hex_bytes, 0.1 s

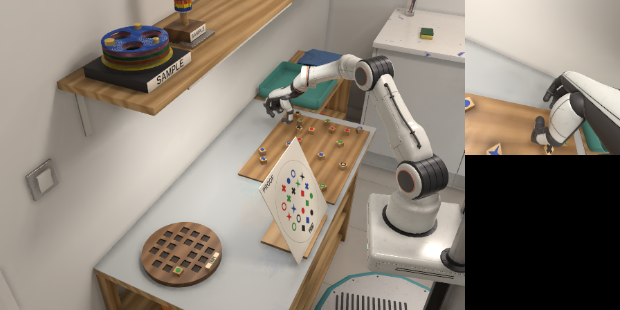R 186 1131 1763, 0 100 0, -68 0 74, 27, tips 23 33 154, 24 100 157, 9 62 105, -14 57 94, -30 55 85. Base. Camera 1971, -1 60 80, 100 2 0

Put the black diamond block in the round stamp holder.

69D84782280080B821CD5800800800800800800800800800800800800800800800800800800
